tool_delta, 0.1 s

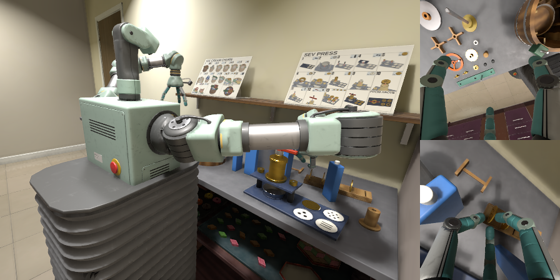R 438 306 768, 35 80 49, 81 1 -59, 22, tips 0 -19 146, 16 10 147, -16 9 146. L -200 118 1159, 0 100 0, 80 0 -60, 142, tips 0 82 147, 71 -41 147, -71 -41 147. Base. Camera 1213, 1 28 96, 100 -4 0

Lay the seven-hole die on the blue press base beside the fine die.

R497514523499500500499i500500499m500500500 L500500500 B500500500
